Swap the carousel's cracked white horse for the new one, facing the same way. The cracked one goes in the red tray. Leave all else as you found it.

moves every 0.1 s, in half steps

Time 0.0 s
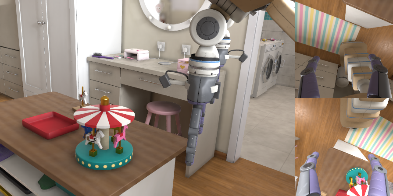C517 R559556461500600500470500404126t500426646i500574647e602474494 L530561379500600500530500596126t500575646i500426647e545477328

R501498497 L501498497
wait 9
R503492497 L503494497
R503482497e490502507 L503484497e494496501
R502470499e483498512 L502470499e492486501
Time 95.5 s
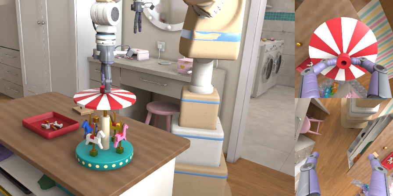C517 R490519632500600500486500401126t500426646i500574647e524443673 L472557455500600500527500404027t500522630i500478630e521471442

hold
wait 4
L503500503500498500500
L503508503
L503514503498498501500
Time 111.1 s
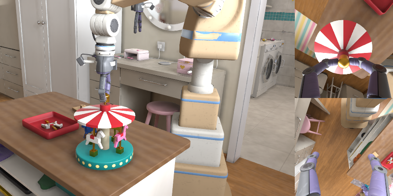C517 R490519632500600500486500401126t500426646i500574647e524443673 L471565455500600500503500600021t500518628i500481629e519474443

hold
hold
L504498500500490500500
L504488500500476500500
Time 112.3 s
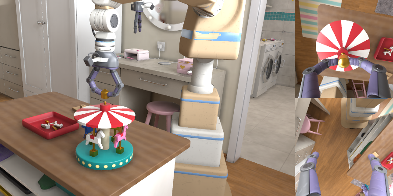C517 R490519632500600500486500401126t500426646i500574647e524443673 L471562455500600500407500536020t500518629i500481629e520475442

L503496503500396500500
L503496503500396500500
L503496501500396500500e495498504
L503496501499396498500
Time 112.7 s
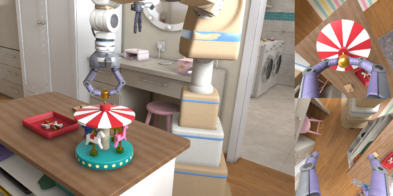C517 R490519632500600500485500401126t500426646i500574647e524443673 L471562456500600501405500469020t500518629i500481629e520476442

L503496503499396498500
L503496503500396500500
L503496501498396501500
L503496501500396500500
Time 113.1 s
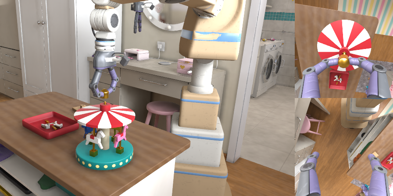C517 R490519632500600500486500401126t500426646i500574647e524443673 L471562456500600500462500408020t500518629i500481629e520477442

L503498501500394500500
L503496501499394498500e492496506
L502496504499394498500e492486506
L502496504500396500500i500523487
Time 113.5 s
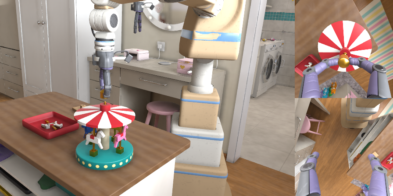C517 R490519632500600500486500401126t500426646i500574647e524443673 L471562456501600500530500405020t500518629i500481629e519476442

L503496501500396500500
L503496501500394500500
L503496501500394500500
L503496501500396500500e497490503
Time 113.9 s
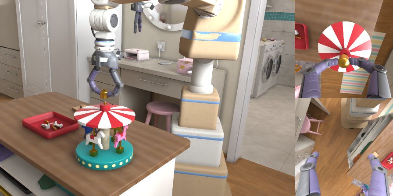C517 R490519632500600500486500401126t500426646i500574647e524443673 L471562456500600501588500453020t500519629i500482629e520478442

L503496503500396500500
L503496503498394501500
L504498500499392498500
L503496501500404500500
